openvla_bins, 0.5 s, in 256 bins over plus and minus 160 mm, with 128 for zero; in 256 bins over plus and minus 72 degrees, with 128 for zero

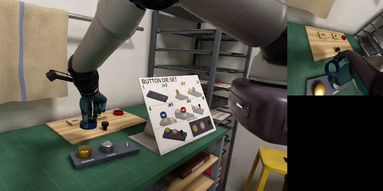R -192 93 689, -8 97 22, 4 -22 97, 51, tips 16 15 125, 24 81 125, 7 80 125, -11 42 56, -22 42 51. Base. Camera 369, 7 -97 -22

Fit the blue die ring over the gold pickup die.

128 165 102 129 117 125 96 128 128 128 128 128 128 128 128 128 128 128 128 128 128 128 128 128 128
